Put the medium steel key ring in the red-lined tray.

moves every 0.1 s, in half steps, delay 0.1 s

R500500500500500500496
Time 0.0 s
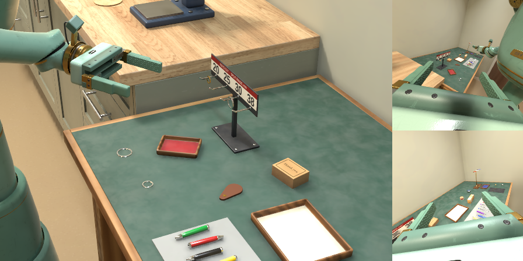C531 R470633524589507455455496411110e389591495 L390623662577506437437502422110e289601657

R506506508499498504500
R514516522497492511493
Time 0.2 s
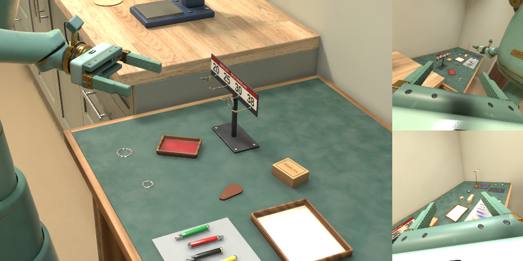C531 R471634525590509456457494410099e389592495 L390623662577506437437502422110e289601657

R523526539497488520500
R532536553496484527493
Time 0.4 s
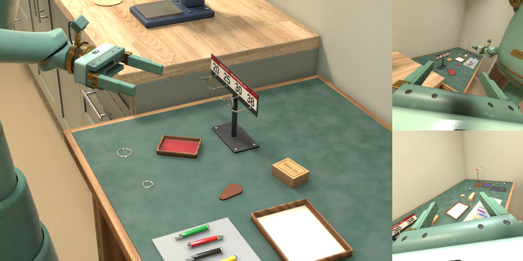C531 R473637529590514459460491409099e392593495 L390623662578506437437502422110e289601657

R536540557496480530500
R536542560496480533493
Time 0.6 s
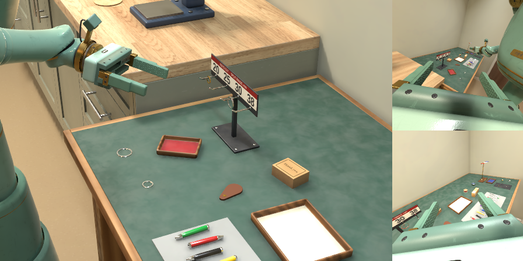C531 R477641535591523466468485406092e398596495 L390623662578506437437502422110e289601657

R535540562496480533500
R533540560495480531494
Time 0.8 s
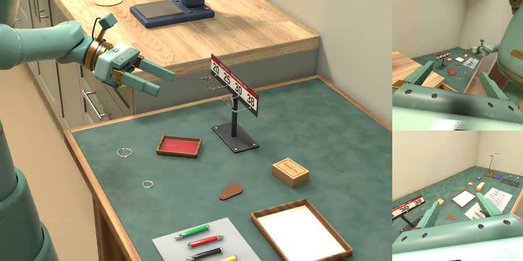C531 R481645542590533472477480405085e404598496 L390623662577506437437502422110e289601657

R533540560495480531500
R533542560496480533493
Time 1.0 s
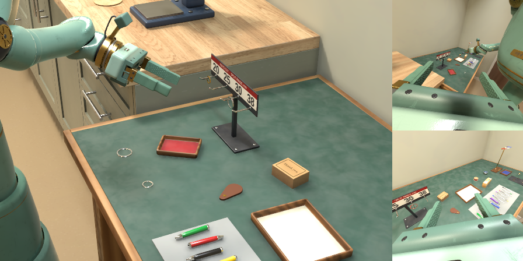C531 R485650548587543477486476404079e410601498 L390623662578506437437502422110e289601657

R533542557496480533500
R533540557495480531493
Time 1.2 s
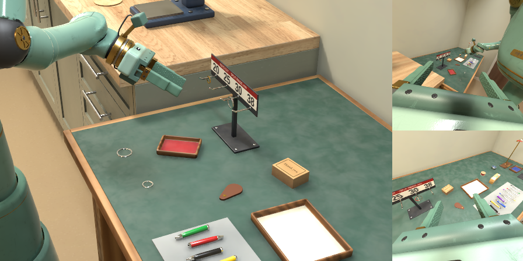C531 R490656556582555484499473404065e417603500 L390623662578506437437502422110e289601657

R532538559495480531500
R531540560496480533493
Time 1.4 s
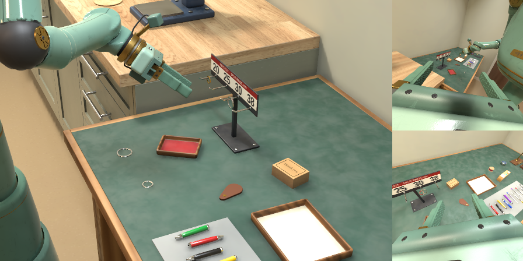C531 R492659561578561487507471404065e424604503 L390623662578506437437502422110e289601657

R529540559496480533500
R529540559496480533493e573504534
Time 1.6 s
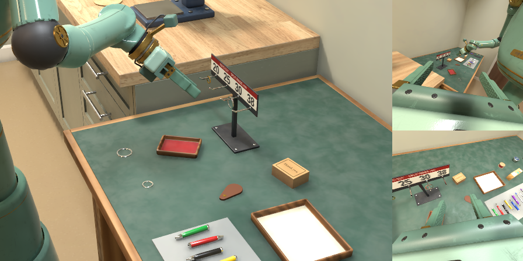C531 R497664569569572492520471406051e431606506 L390623662578506437437502422110e289601657

R531540558498480531500e568502539
R528538555496480530497
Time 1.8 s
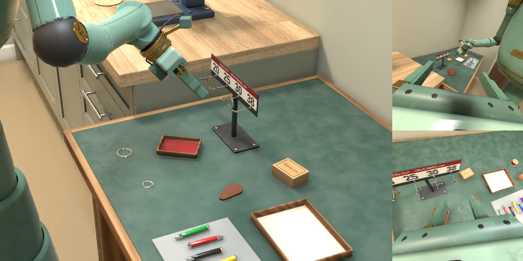C531 R500669575561579496529473408048e439606511 L390623662578506437437502422110e289601657

R523532548496484527500
R516522535497488520500
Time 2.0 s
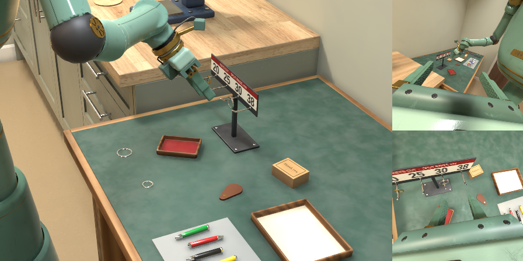C531 R503672580553584498537474411048e444607516 L390623662578506437437502422110e289601657

R509512520499492513500
hold
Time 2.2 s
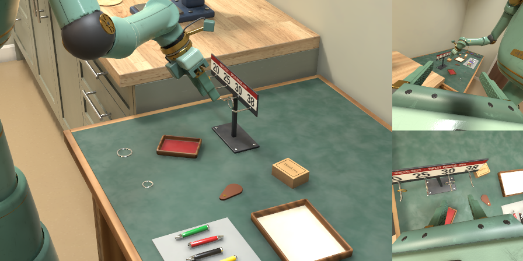C531 R504673582551586498539475412048e447607518 L390623662578506437437502422110e289601657

hold
R500498500
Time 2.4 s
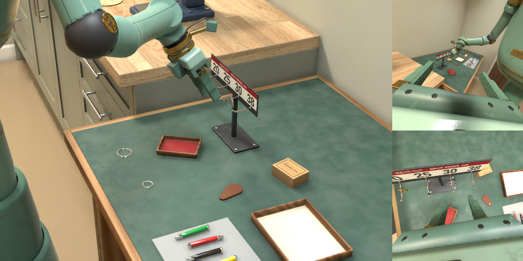C531 R504673582550587499540476412048e447607518 L390623662577506437437502422110e289601657

hold
R501502501
R509508506
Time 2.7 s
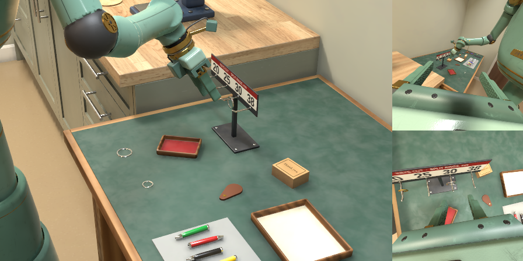C531 R504673582550586499540476412048e447607518 L390623662578506437437502422110e289601657

R517514508
R521518510
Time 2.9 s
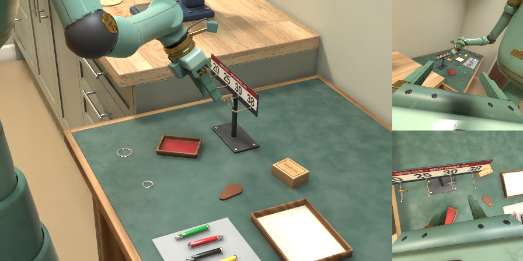C531 R505674583550586499540476412048e447607520 L390623662578506437437502422110e289601657

R526518511
R526518511
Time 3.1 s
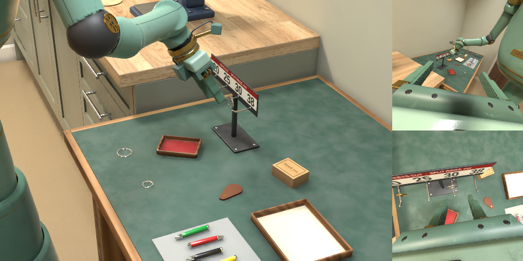C531 R508677584550587499540476412048e448608523 L390623662578506437437502422110e289601657

R526516511
R524516512501502499500e498514528
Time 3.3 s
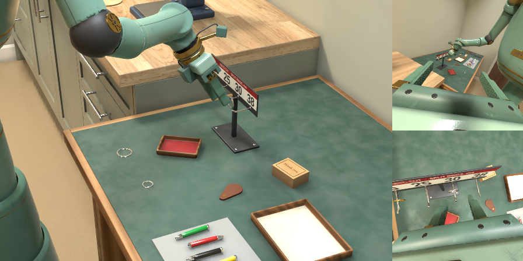C531 R511679585550587499540476412048e449609526 L390623662578506437437502422110e289601657

R523516511e488518533
R521514510e488516533
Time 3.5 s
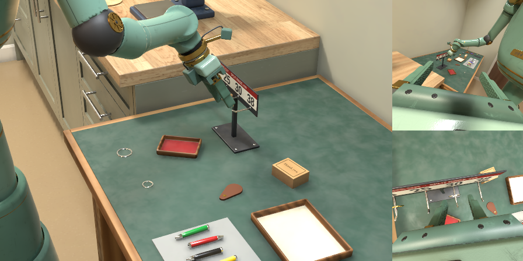C531 R514681587550586499539476411048e448611529 L390623662577506437437502422110e289601657

R517512508e493510527
R509506503e497506514
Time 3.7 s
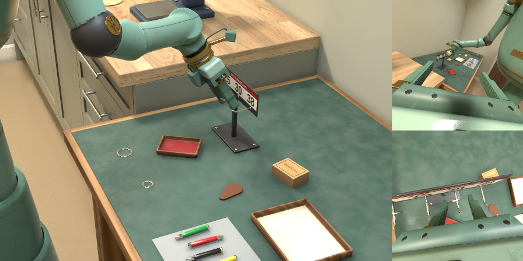C531 R516682588550586499539476411048e447612532 L390623662578506437437502422110e289601657

R503502500
hold
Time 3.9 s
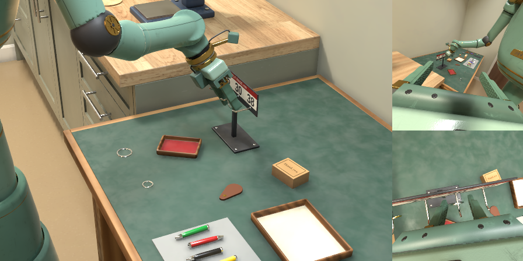C531 R516683588550586499539476411048e447613533 L390623662577506437437502422110e289601657

R500498500500500500473
hold
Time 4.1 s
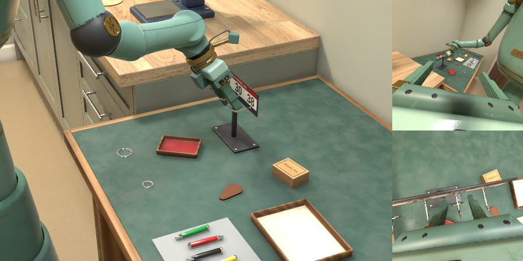C531 R516683588550586499539476411030e447613533 L390623662577506437437502422110e289601657

hold
hold
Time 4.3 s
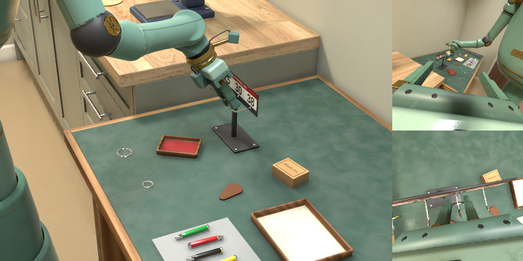C531 R516683588550586499539476411029e447613533 L390623662577506437437502422110e289601657

R499498499
R494492497
R489488495500500500490
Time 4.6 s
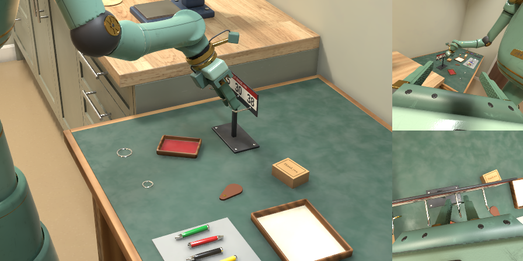C531 R516682588550586499539476411029e447612532 L390623662577506437437502422110e289601657

R481488490
R473490488
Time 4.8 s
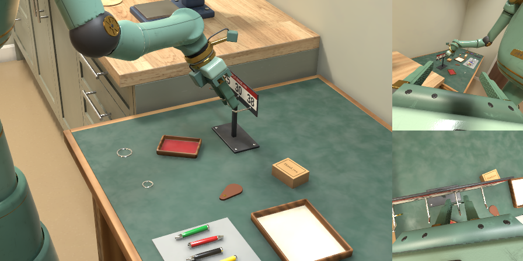C531 R515681587550586499539476411029e446612530 L390623662577506437437502422110e289601657

R469492486
R469494486
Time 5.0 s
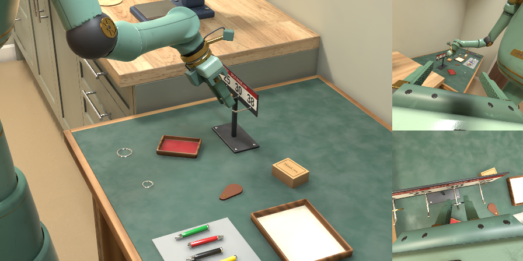C531 R510680585550586499539476411029e444612527 L390623662577506437437502422110e289601657

R472494486
R476496488
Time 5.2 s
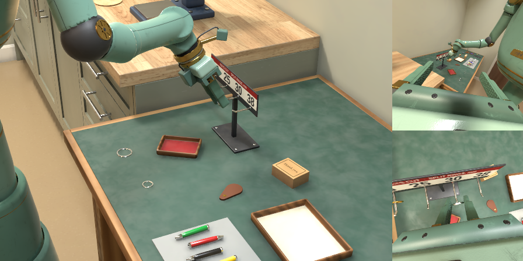C531 R508679584550586499539476411029e442612525 L390623662577506437437502422110e289601657

R487498493
hold
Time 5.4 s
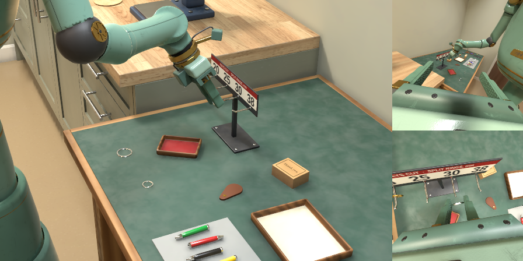C531 R506679583550586499539476411029e441612524 L390623662577506437437502422110e289601657

hold
R484512502503510503500
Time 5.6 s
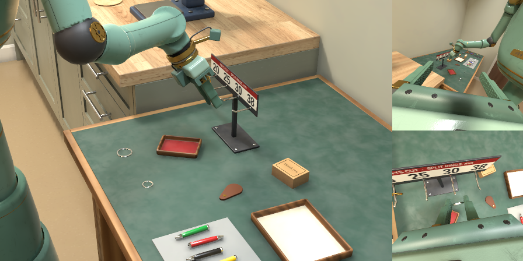C531 R506679583550586499539476411029e441612524 L390623662577506437437502422110e289601657

R469524503506518506500
R456532505510526507500
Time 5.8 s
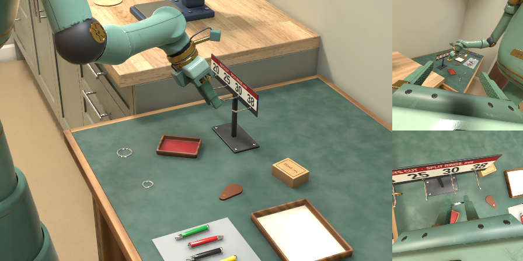C531 R503681583549587498535478409029e438613525 L390623662577506437437502422110e289601657

R448538505511532508500
R445544505511534511500
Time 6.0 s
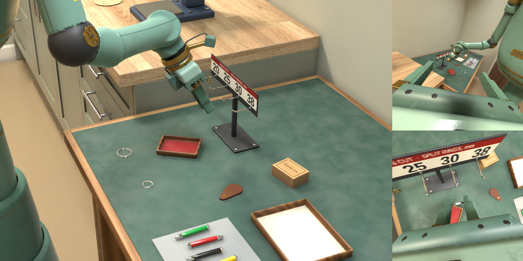C531 R497686584545589496523484404029e433616528 L390623662577506437437502422110e289601657

R448544505511532511500e462516525
R448544505513534510500e462514522
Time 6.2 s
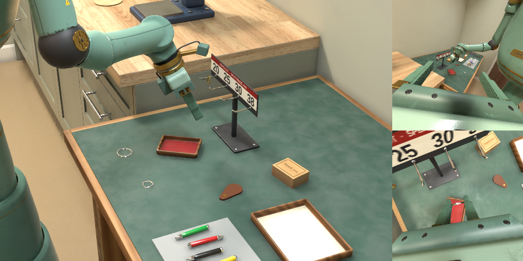C531 R491691585540591494511489401029e429618531 L390623662577506437437502422110e289601657

R451544505511534508500
R465552505511532508500
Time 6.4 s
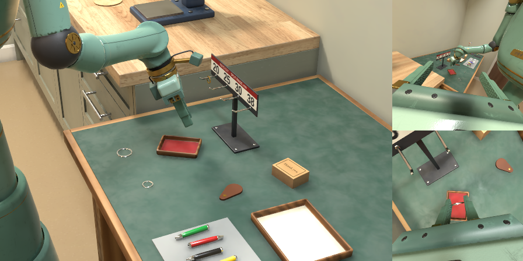C531 R487695585538592494502493400029e425619533 L390623662577506437437502422110e289601657

R480556503511530508500
R492548500509522508500
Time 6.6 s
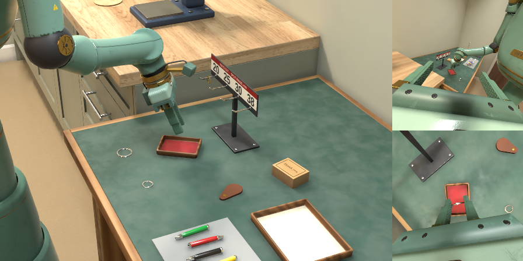C531 R483701586534594494490497401029e423620538 L390623662578506437437502422110e289601657

R497536497506514506500
R499528499
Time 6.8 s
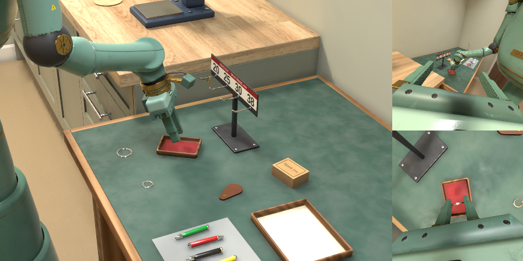C531 R483706586530595494482500402029e423621540 L390623662578506437437502422110e289601657

R499522499
R500512500
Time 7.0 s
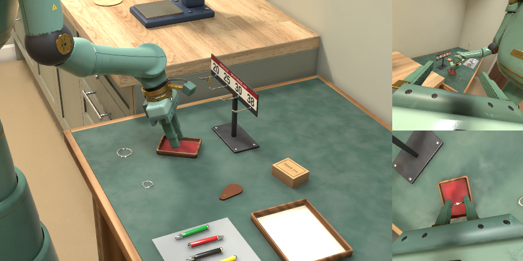C531 R483709586530595494481500402029e423621542 L390623662578506437437502422110e289601657

R500504500
hold
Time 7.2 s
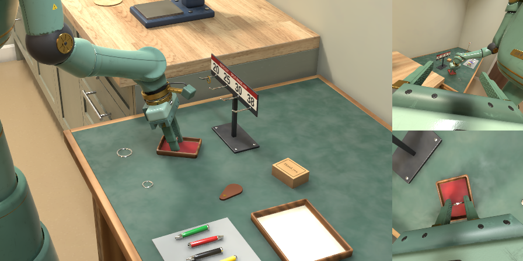C531 R483710586530595494481500402029e423621542 L390623662578506437437502422110e289601657

hold
R500500500500500500510
R500500500500500500507
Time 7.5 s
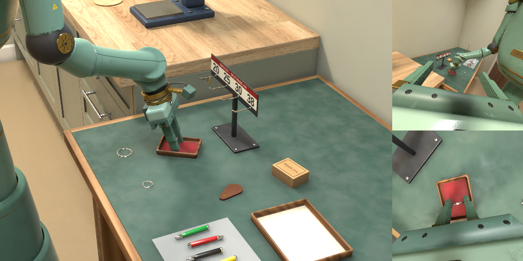C531 R483710586530595494481500402029e423621542 L390623662577506437437502422110e289601657

hold
hold
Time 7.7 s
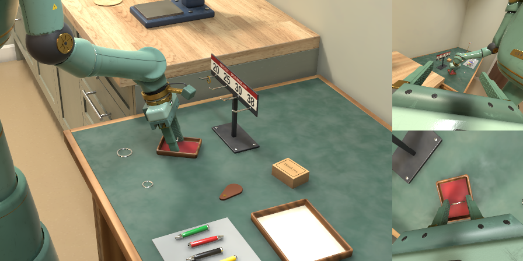C531 R483710586530595494481500402036e423621542 L390623662577506437437502422110e289601657

R500496500
R500480500
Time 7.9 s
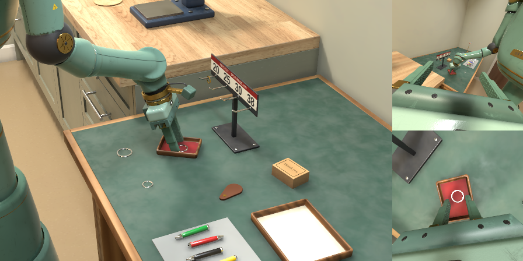C531 R483710586530595494481500402036e423621542 L390623662577506437437502422110e289601657

R497464500500500500511
R492448500499500496500e490496470
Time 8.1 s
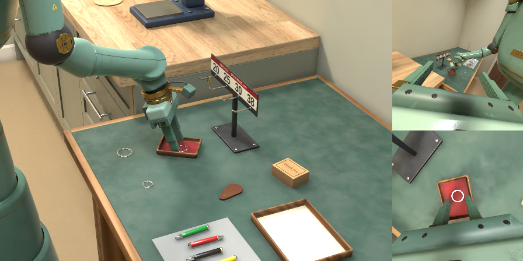C531 R483707586530595494481500402037e422621540 L390623662577506437437502422110e289601657

R484438502498500490516e483496466
R477430503498500487500
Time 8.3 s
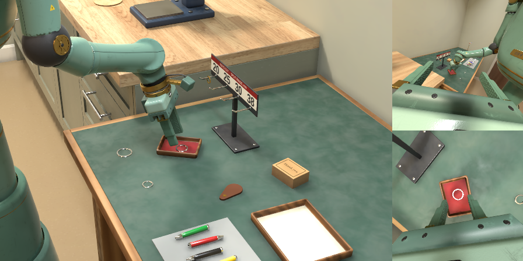C531 R481699586534594494481500402063e420620536 L390623662577506437437502422110e289601657

R473426505497500486507
R479440505497502489500
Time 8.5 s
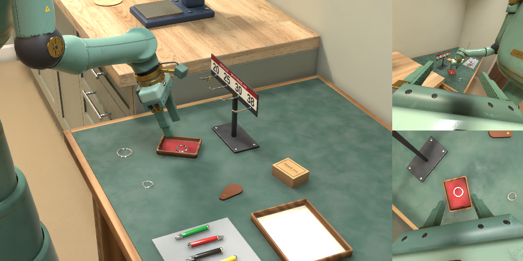C531 R479693587537593493481500402070e416620533 L390623662577506437437502422110e289601657

R486458503498502493500
R493480502
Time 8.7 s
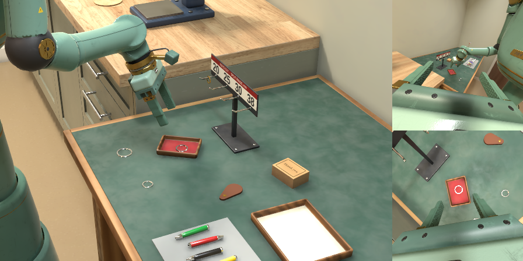C531 R477686587541591492481500402070e415619532 L390623662577506437437502422110e289601657

R497494500499500499500
hold
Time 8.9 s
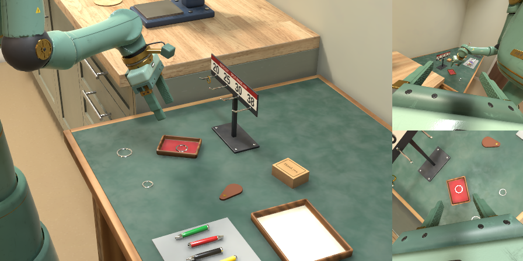C531 R476685587541591492481500402070e414619532 L390623662577506437437502422110e289601657

hold
hold
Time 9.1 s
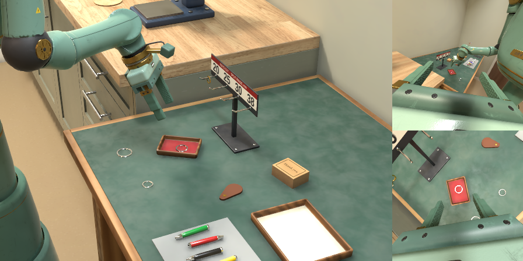C531 R476685587541591492481500402070e414619532 L390623662577506437437502422110e289601657

hold
hold
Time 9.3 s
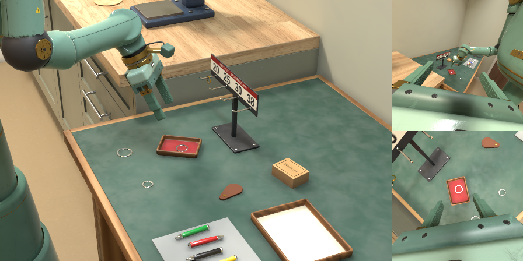C531 R476685587541591492481500402070e414619532 L390623662577506437437502422110e289601657

hold
hold
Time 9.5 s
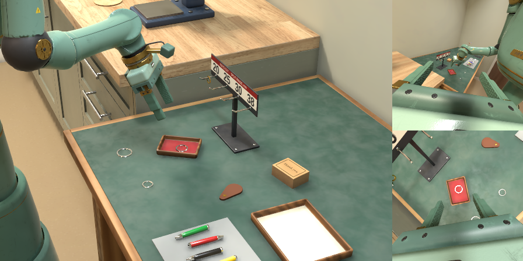C531 R476685587541591492481500402070e414619532 L390623662577506437437502422110e289601657

hold
hold
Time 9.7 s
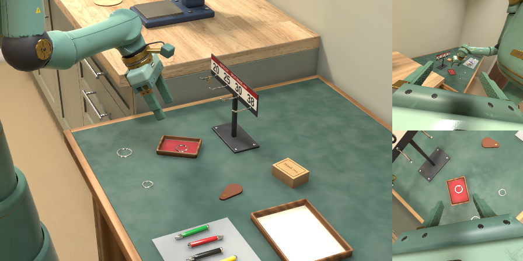C531 R476685587541591492481500402070e414619532 L390623662577506437437502422110e289601657

done
